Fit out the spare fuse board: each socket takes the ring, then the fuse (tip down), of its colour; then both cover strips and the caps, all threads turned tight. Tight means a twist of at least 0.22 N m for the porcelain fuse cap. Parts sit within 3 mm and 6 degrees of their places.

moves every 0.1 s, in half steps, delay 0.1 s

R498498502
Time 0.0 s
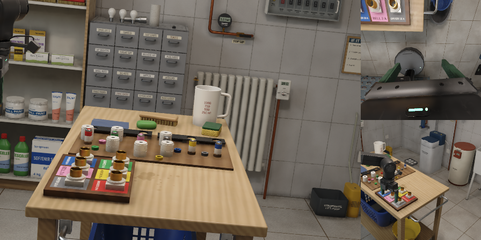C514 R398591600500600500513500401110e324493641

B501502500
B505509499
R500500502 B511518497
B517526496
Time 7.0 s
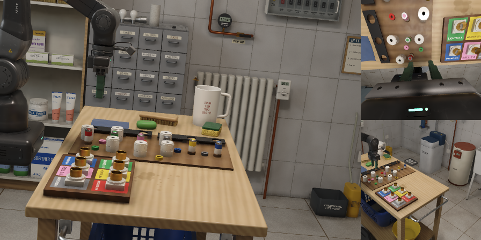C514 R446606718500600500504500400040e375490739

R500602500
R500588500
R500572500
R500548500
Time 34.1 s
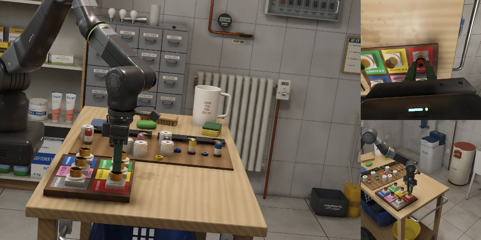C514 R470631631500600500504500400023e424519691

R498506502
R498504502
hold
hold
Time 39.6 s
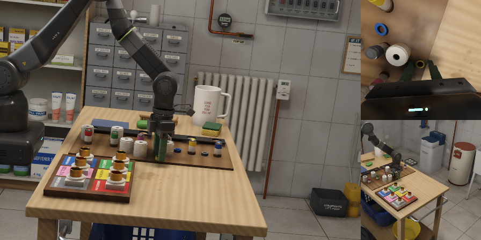C514 R497646708500600499534500406040e440518731

hold
hold
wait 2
R498484500
R496466496
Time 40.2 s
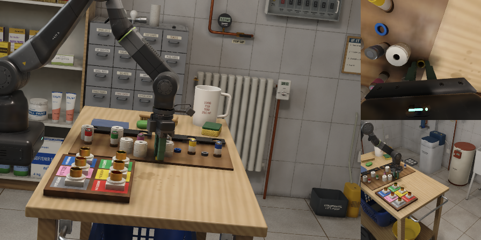C514 R497645708500600499534500406023e440518731

R490440481
R480424464
R466428438
R456444419
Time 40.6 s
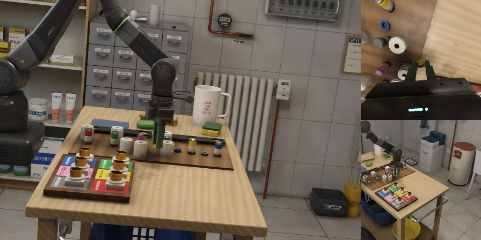C514 R494632702500600500534500406023e433512730

R452466406
R450480404
R448492402
R446498400
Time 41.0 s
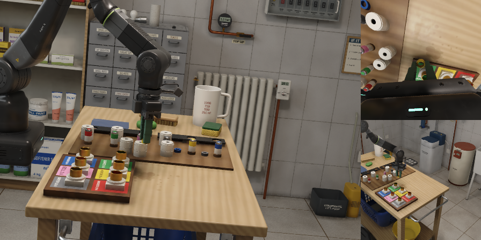C514 R484626682500600500534500406023e425508721

R446502400
R450504404
R457510417
R463514434
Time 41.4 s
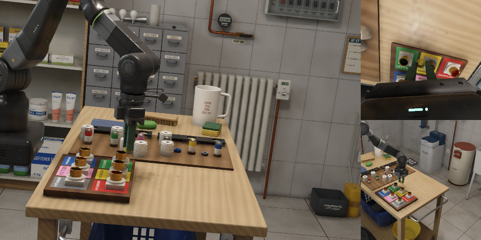C514 R473627661500600500534500406023e421509711

R476516459
R488516483
R496510498
hold
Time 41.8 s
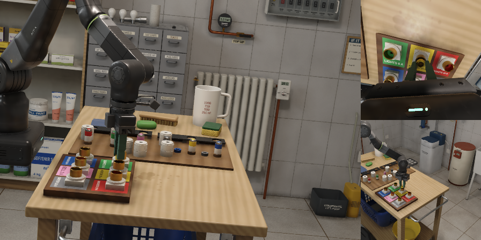C514 R469631653500600500534500406023e421511704

hold
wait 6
R498500504
R498504504
R498506504
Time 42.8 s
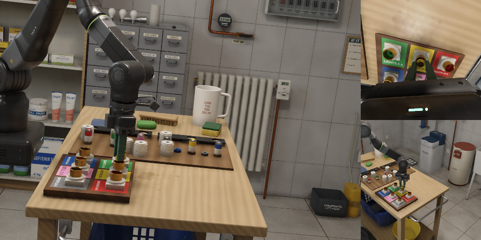C514 R469631653500600500534500406023e422511704

R498506502
R498506502
R498504502
hold
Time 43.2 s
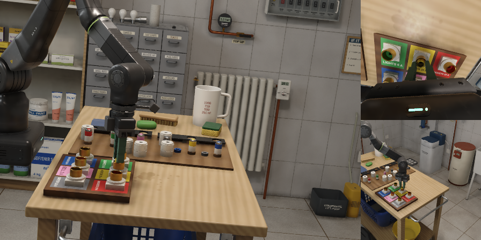C514 R469633653500600500534500406023e422512704

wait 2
R498498502500502498518
hold
R498498502500500500500
hold
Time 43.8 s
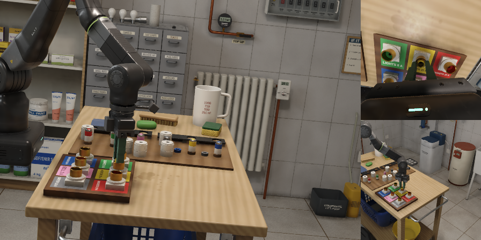C514 R469633653500600500533500406028e422512704

hold
hold
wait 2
R501488510
R508478521500502500500
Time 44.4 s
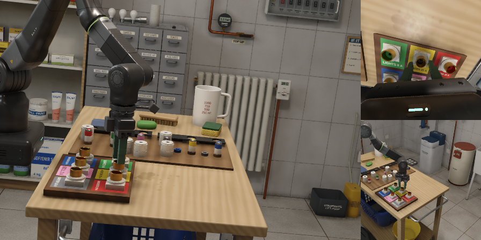C514 R469633653500600500534500406041e422512704

R521474547500506500500
R535476572500510500500
R545484589500510500500
R548492596500510500500
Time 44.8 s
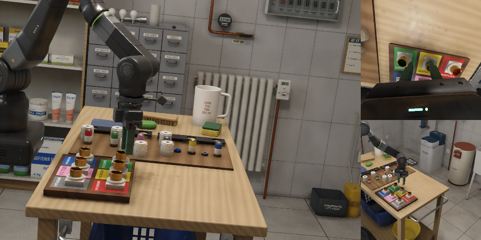C514 R475628665500600500529500404041e422509710

R548496596500510500500
R548496598500510498500
R548498598502510498500
R548498598502508500500
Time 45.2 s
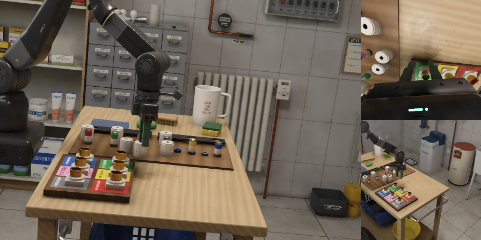C514 R486628685500600499522499402041e425508720

R548500596500508500500
R550498598500510498500
R548498598500510498500
R548498596502510500500
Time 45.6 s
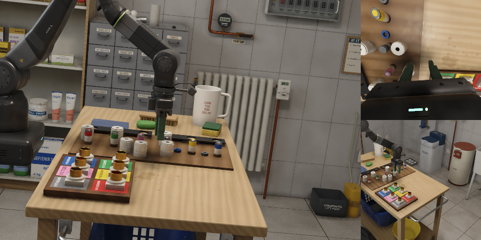C514 R497628706500600499515499401041e429509730

R548502596502510500500
R546504593500510498500
R540508581500508500500
R531510564500506500500
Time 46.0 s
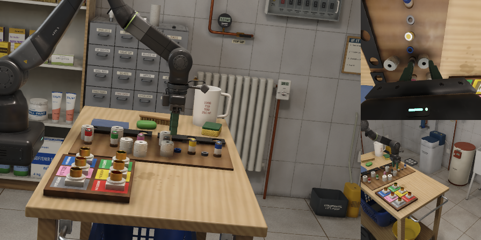C514 R507628726500600499508499400041e434513740

R520514540502504498500
R510514521502502498500
R501508506
R500504502
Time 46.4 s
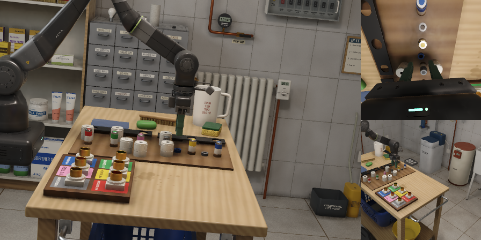C514 R511631734500600500505500400041e438516745

hold
R498498500
hold
hold
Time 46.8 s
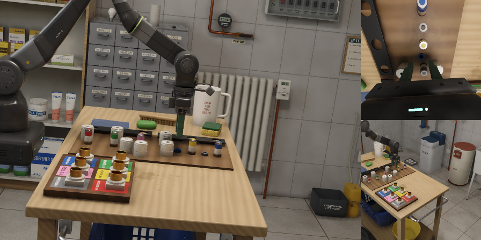C514 R511632734500600500505500400041e438516745

hold
hold
hold
R498500498
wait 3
R498510500
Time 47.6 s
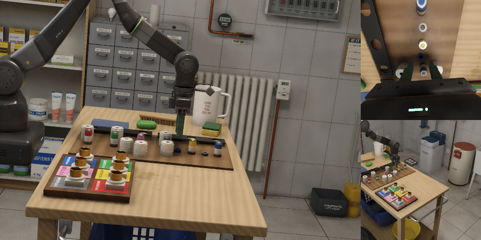C514 R511632733500600500505500400041e438516745

R498524498
R500540498
R500548498
R498546498
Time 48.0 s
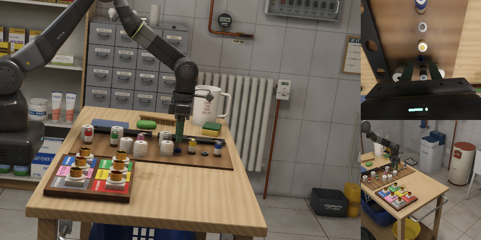C514 R511638733500600500505500400041e441519745

R498532500
R498520500
R498514500
hold
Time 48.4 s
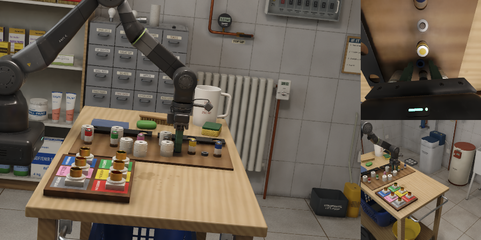C514 R511645733500600500505500400041e445522745

hold
R500498500500502500477
hold
hold
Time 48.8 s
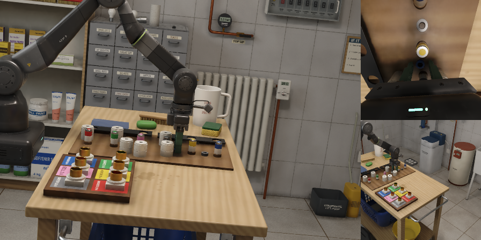C514 R512646733500600500504500400041e445523745

hold
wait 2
R498498502500500500494
hold
hold
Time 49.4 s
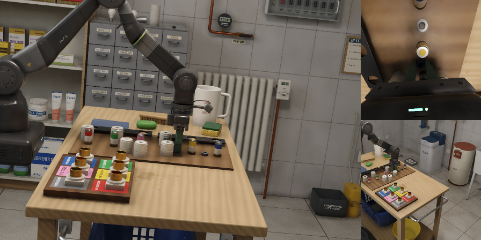C514 R512646733500600500504500400023e445523745

hold
R498484500
R496466498
R492438495
R485418488
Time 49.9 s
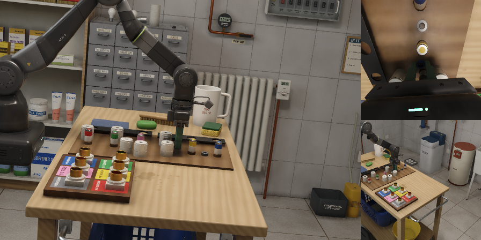C514 R511641733500600500504500400023e444521745

R463420470
R439440451
R422466437
R417488431
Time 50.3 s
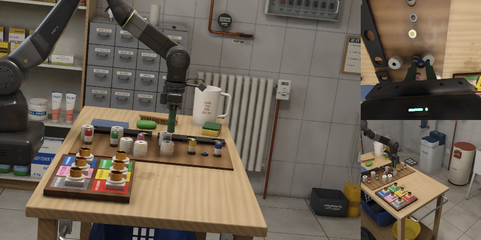C514 R502626725500600500504500400023e432511741

R415498429
R415500431
R413498430
R413498430
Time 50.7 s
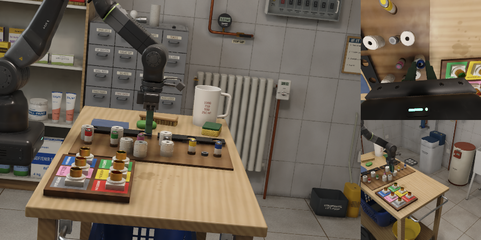C514 R484626710500600501504501400023e422504734

R413500430
R415500431
R415498431
R415498431
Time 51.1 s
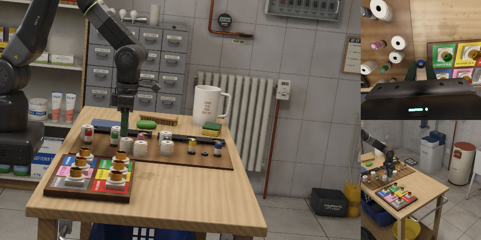C514 R466626695500600501504501400023e413500728

R415500431
R417502433
R428508442
R445516454
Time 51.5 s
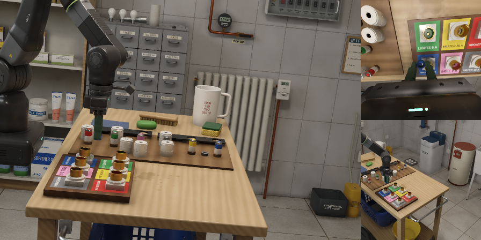C514 R448626680500600501504501400023e405498722

R467522474
R485522490
hold
hold
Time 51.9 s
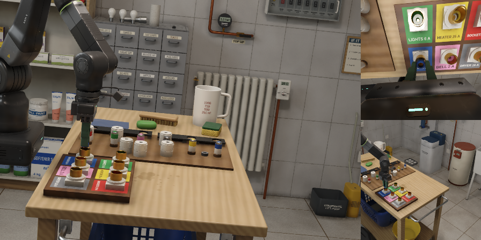C514 R442631675500600500504500400023e404498717

R500498502
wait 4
R500500502
hold
hold
R500498502
hold
hold
R498502502
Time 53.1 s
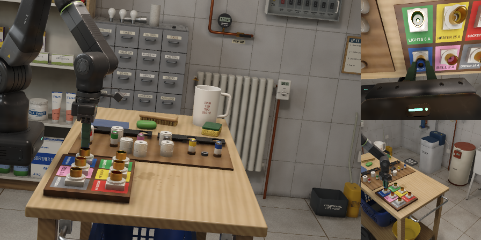C514 R443631675500600500504500400023e405499717

R498504502
R498508502
R500508502
R500506502
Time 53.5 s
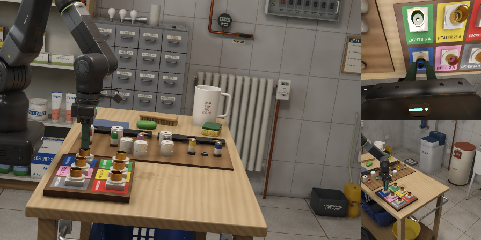C514 R442632675500600500504500400023e406499717

R500504502
R498502502
hold
hold
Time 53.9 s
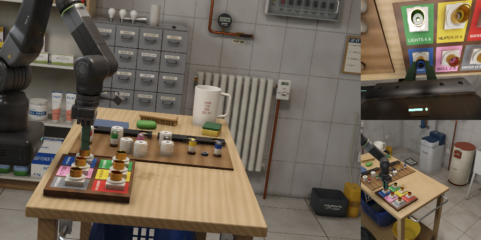C514 R443633675500600500504500400023e407500716

hold
R500498502498500500517
hold
hold
R498500500
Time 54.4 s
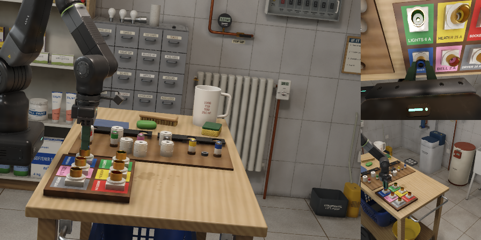C514 R443633676500600500504500400026e406499716

hold
hold
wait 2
R504488504
R513476511
